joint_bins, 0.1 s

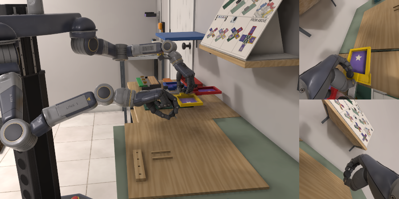R joints 23 43 -63 89 9 -31 22, 630 36 163, 63 29 -72, 56 47 68, 18, tips 15 29 124, 24 62 125, 6 62 125, -10 43 56, -22 42 51. L joints 89 75 -80 82 87 -63 -23, 467 495 107, -1 0 -100, -98 19 1, 30, tips 15 -24 125, 24 -69 125, 6 -69 126, -10 -41 60, -22 -40 55. Torso joints 535. Base. Camera 1069 -808 517, -50 81 -31, 85 52 -2

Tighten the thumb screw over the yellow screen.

128 128 128 128 128 128 128 9 128 128 128 128 128 128 128 128 128 128 128 128 128 128 128 127 115 136 143 85 116 179 79 128 128 128 128 128 128 128 128 128 128 128 128 128 128 128 128 128 128 128
